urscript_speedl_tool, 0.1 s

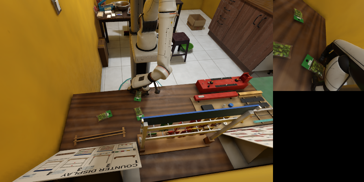R 21 734 535, 2 100 9, -98 0 18, 35, tips 22 28 162, 22 105 164, 9 62 106, -14 57 94, -30 55 84. Base. Camera 743, 1 79 61, 100 -1 0

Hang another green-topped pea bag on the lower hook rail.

speedl(in_tool([0.000, 0.001, 0.004, 0.00, 0.00, 0.00]), a=5)
rq_move(190)
set_thumb([0.000, 0.000, 0.000])
set_index([0.000, 0.000, 0.000])
set_middle([0.000, 0.000, 0.000])
set_ring([0.000, 0.000, 0.000])
set_little([0.000, 0.000, 0.000])
set_base([0.000, 0.000, 0.00])
